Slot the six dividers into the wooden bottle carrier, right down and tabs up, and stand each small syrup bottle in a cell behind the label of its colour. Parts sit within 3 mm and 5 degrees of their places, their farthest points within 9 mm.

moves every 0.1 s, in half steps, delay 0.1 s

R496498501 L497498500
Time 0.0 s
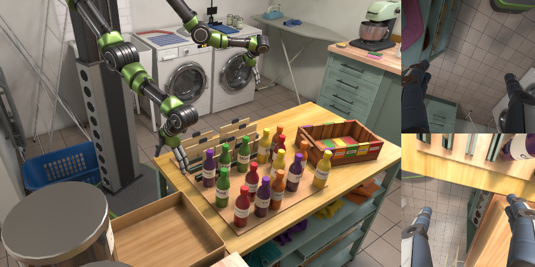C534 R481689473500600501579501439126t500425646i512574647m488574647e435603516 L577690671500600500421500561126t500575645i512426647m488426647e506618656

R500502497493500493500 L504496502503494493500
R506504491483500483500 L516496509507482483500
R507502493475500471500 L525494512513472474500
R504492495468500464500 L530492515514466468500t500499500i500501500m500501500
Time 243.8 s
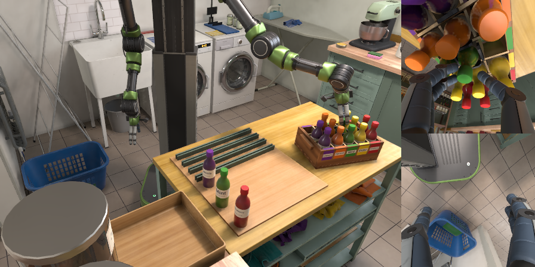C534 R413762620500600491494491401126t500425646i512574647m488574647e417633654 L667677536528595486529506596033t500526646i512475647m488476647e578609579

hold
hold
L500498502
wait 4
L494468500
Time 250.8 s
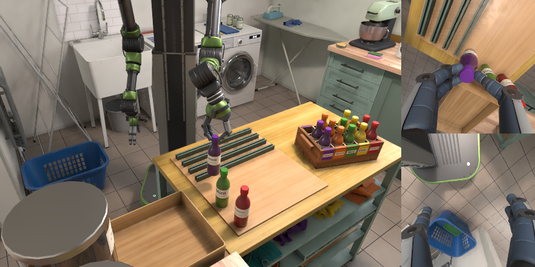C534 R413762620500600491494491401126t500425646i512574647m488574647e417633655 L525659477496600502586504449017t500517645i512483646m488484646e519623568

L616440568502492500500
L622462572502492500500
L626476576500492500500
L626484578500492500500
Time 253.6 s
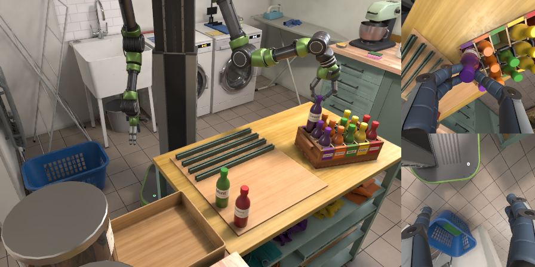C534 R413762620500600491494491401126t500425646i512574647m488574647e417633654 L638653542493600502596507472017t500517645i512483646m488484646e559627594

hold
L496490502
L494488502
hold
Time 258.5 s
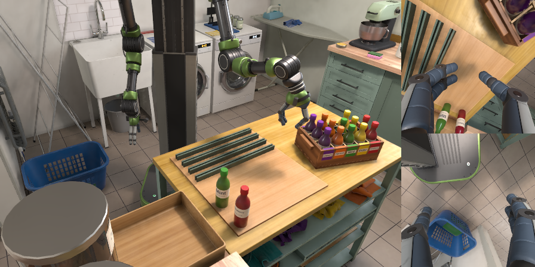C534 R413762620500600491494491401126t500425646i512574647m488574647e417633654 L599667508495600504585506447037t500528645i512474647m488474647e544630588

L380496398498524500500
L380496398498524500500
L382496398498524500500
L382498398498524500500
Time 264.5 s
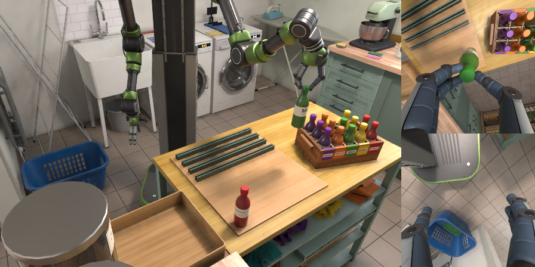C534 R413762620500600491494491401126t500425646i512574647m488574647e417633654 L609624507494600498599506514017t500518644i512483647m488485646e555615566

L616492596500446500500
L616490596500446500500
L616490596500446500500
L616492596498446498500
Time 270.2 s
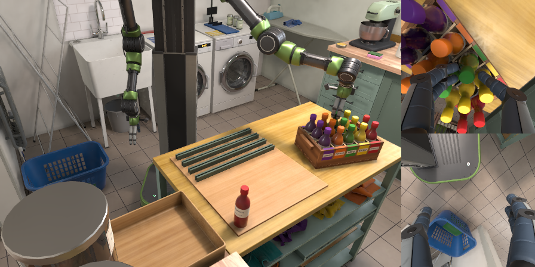C534 R413762620500600491494491401126t500425646i512574647m488574647e417633654 L665677550496600494552507585034t500526645i512475647m488475647e585605582

hold
L498472502
L498444502
L498406502
L496382504500500498500
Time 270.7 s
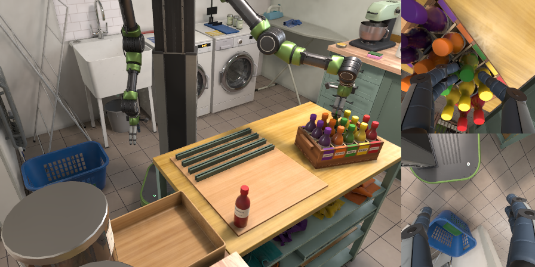C534 R413762620500600491494491401126t500425646i512574647m488574647e417633654 L665674550496600494552507585034t500526645i512475647m488475647e585605583

L496366504498500496500
L496360504
L496358504498500496500
L496358504
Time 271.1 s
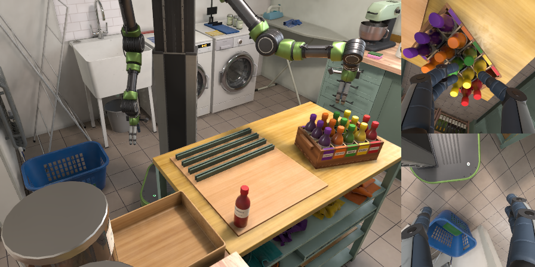C534 R413762620500600491494491401126t500425646i512574647m488574647e417633654 L665655550498600494552507585034t500526645i512475647m488475647e584607583

L496358504498500496500
L496360502
L496376502
L496398502498500498500
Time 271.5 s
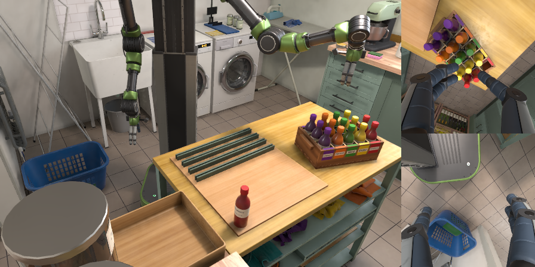C534 R413762620500600491494491401126t500425646i512574647m488574647e417633654 L665634550500600493552506585034t500526645i512475647m488475647e586604582

L496432504
L498462504
hold
hold
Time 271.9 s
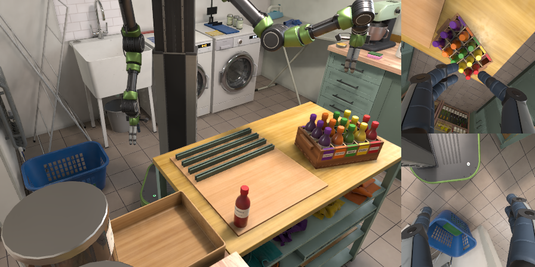C534 R413762620500600491494491401126t500425646i512574647m488574647e417633654 L665621550501600492552506585034t500526645i512475647m488475647e588601580

hold
hold
R498502502 L498500502
R498510502e498510500 L496508502e500510500
R498524502e498524500 L496522502e500522500
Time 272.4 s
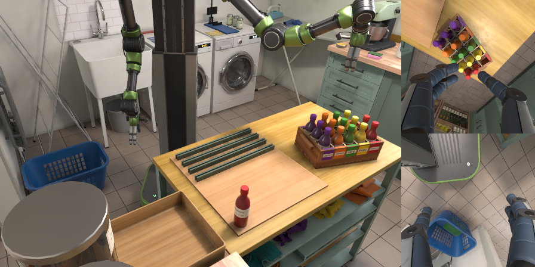C534 R413762620500600491494491401126t500425646i512574647m488574647e417633654 L665620550501600492552507585034t500526645i512475647m488475647e588600580

R498538500e498540502 L496538502e500538500
R498552500e498552498 L498552502e500550500
R498566502e498560490 L498564502e498558500
R498568502e498562488 L498566502e498560500
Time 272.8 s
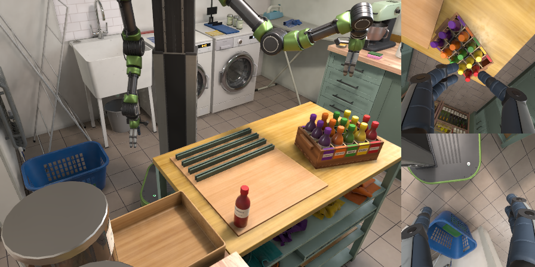C534 R413769620500600491494491401126t500425646i512574647m488574647e417638654 L665627550501600492552507585034t500526645i512475647m488475647e588605580

R498566502e498560492 L498562502e498558500
R498560502e498558498 L498558502e500558500
R498560502e498558500 L498556504e500558500
R498556502e498558504 L498552504e502556500
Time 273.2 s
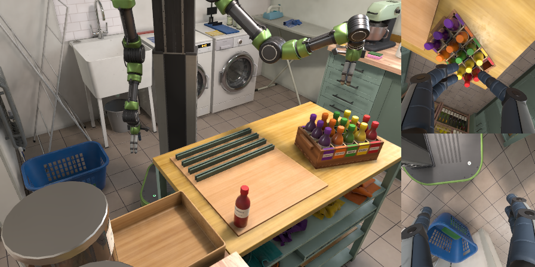C534 R413779620500600491494491401126t500425646i512574647m488574647e417647652 L665637550501600492552506585034t500526645i512475647m488475647e588614581

R500556502e498558502 L498554504e502556500
R500556502e498558500 L498554502e500556500
R498556502e498556502 L498552502e500556498
R498556500e500558502 L496552502e500556498
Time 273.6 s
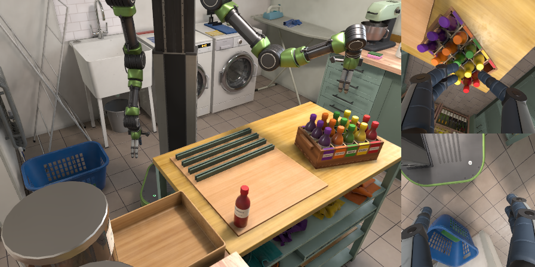C534 R413788620500600491494491401126t500425646i512574647m488574647e417656652 L665646550501600492552507585034t500526645i512475647m488475647e588623581

R498558500e500558500 L496554502e500558498
R498556502e500558502 L498554502e500556498
R498558502e498558500 L498556502e500556500
R498558502e498558500 L498556502e500556500
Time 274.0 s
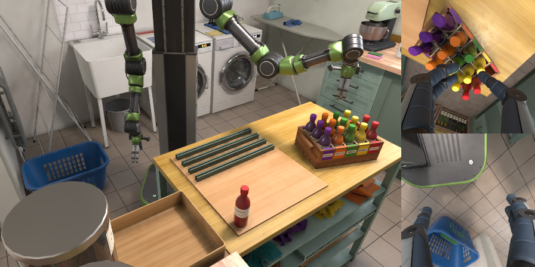C534 R413797620500600491494491401126t500425646i512574647m488574647e417665652 L665655550501600492552506585034t500526645i512475647m488475647e588632581

R500556502e498558502 L498554502e500556500
R500552500e500556506 L498550504e502554498
R498542500e500552514 L498540504e504550498
R498530500e502538514 L498526504e504536498
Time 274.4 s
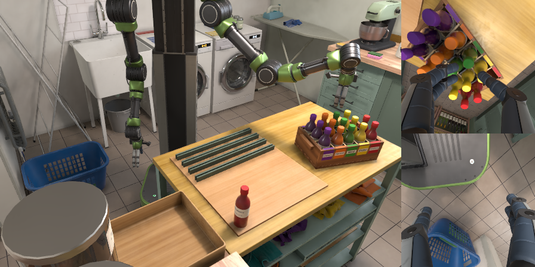C534 R413805620500600491494491401126t500425646i512574647m488574647e417674653 L665663550501600492552506585034t500526645i512475647m488475647e588641580

R498516502
L498504502
hold
hold
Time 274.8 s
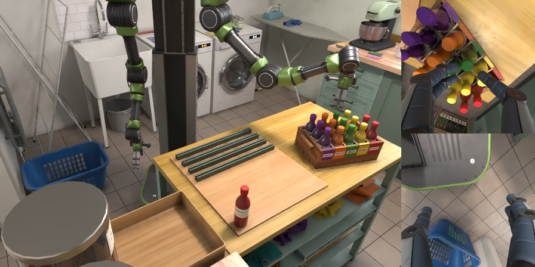C534 R413808620500600491494491401126t500425646i512574647m488574647e417678654 L665666550501600492552507585034t500526645i512475647m488475647e589646580

L480496484498506494500
L458492464496512490500t500502500i500498500m500499500
L430490434494520486500
L410490414492526488500t500501500
L396492398494530490500
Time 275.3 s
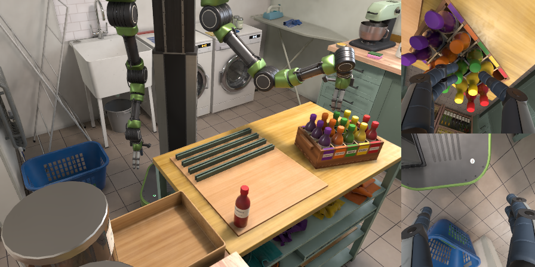C534 R413808620499600491494491401126t500425646i512574647m488574647e417679654 L661665545504599490556506582036t500527645i512474647m488474647e585649579

L392494392494534492500
L392496390496534496500
L390498390498534498500
L390498390498534500500
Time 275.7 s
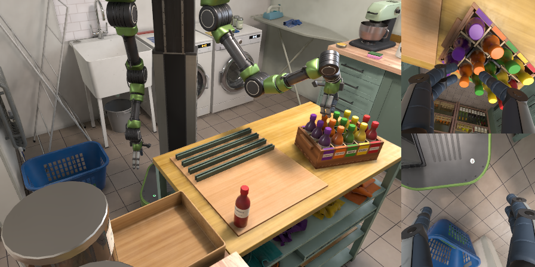C534 R413808620500600491494491401126t500425646i512574647m488574647e417679654 L645664529508599486570505572037t500528645i512474647m488474647e574654573

L390498390500534500500
L390498390498534500500
L390498390496534500500
L390498390494536498500
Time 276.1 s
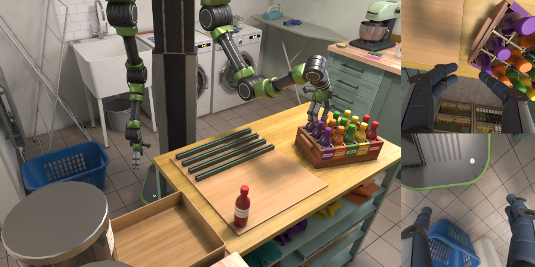C534 R413808620500600491494491401126t500425646i512574647m488574647e417679654 L628664511505599485582505558037t500528645i512473647m488474647e566655567

L390498392494536496500
L390498392492536496500
L388498390492534496500
L390496390492534498500
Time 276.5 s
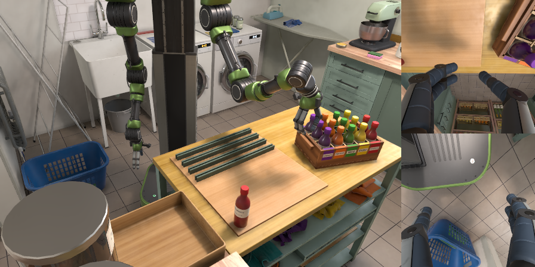C534 R413808620500600491494491401126t500425646i512574647m488574647e417678654 L611665494504598481591504541037t500528645i512473647m488474647e557655561

L390496390492534498500
L390496390492534498500
L390498390490534498500
L390498392490534498500
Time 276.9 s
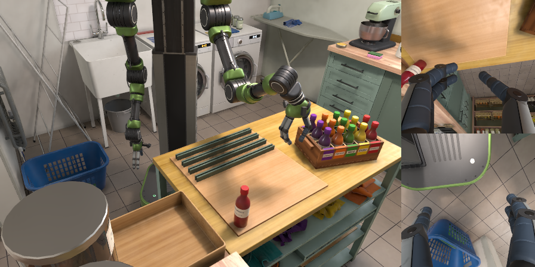C534 R413808620500600491494491401126t500425646i512574647m488574647e417678654 L594664476501597477597504524037t500528645i512473647m488474647e550652554

L390496392490534498500
L390498390490534500500
L392496390490534500500
L392498390490534500500
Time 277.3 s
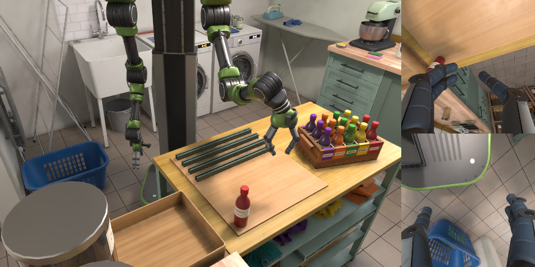C534 R413808620500600491494491401126t500425646i512574647m488574647e417678654 L577664458498596473600504505037t500528645i512473647m488474647e542648548

L392500390492534500500
L392502390490534500500
L394506394490534500500
L406516406492530500500
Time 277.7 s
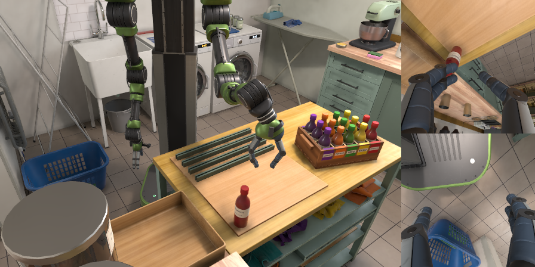C534 R413808620500600491494491401126t500425646i512574647m488574647e417678654 L561665441492595470599504487037t500528645i512473647m488474647e536639540

L424522424494524500500
L450520452494516502500
hold
hold
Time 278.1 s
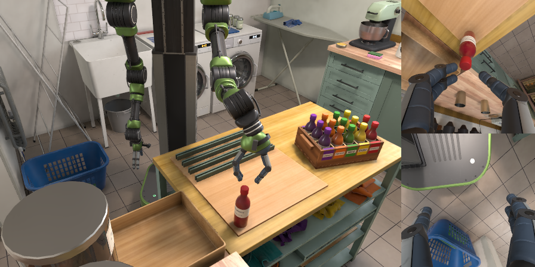C534 R413808620500600491494491401126t500425646i512574647m488574647e417678654 L547668427488594469596503473037t500528645i512473647m488474647e531630535

hold
L500498502
hold
L500502502
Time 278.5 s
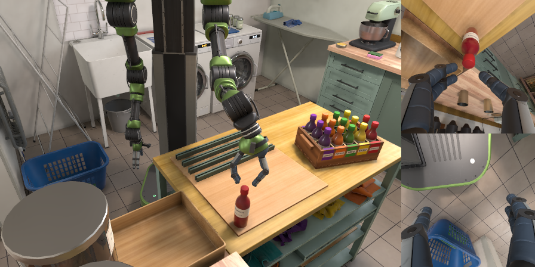C534 R413808620500600491494491401126t500425646i512574647m488574647e417678655 L546668426487594468596504471037t500528645i512473647m488474647e531630535

L500514500502500498500
L502530500t500496500i500505500m500505500
L502544500t500495500i500506500m500506500
L500550502t500495500i500506500m500506500
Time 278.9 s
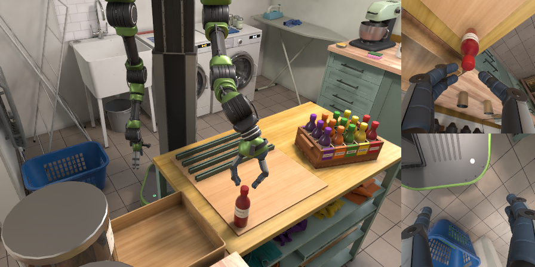C534 R413808620500600491494491401126t500425646i512574647m488574647e417678655 L546671426487594468596503471033t500525645i512476647m488476647e531629534

L500540502t500495500i500506500m500506500
Lt500495500i500506500m500506500
Lt500495500i500501500m500503500
L500502504t500499500i500502499
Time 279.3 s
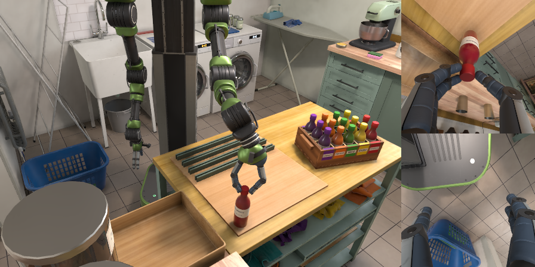C534 R413808620500600491494491401126t500425646i512574647m488574647e417678654 L546677426487594468596503471021t500520646i512481647m488482647e530630534

Lt500492497i500509497m500508497
Lt500483493i500517494m500516494
Lt500477489i500521492m500520492
Lm500519492
L502494502m500519492
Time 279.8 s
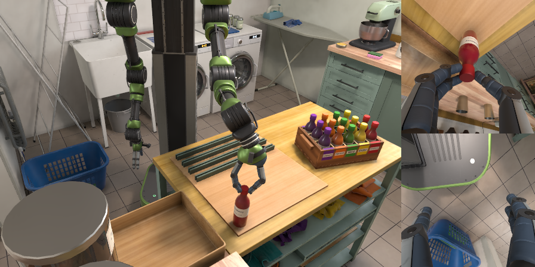C534 R413808620500600491494491401126t500425646i512574647m488574647e417678654 L546677426487594468596503471017t500517644i512482646m488484647e530630535

L502470502i500521492
L502436502
L500394500t500481491i500519493m500517493
L500354502t500479490i500520492m500519492
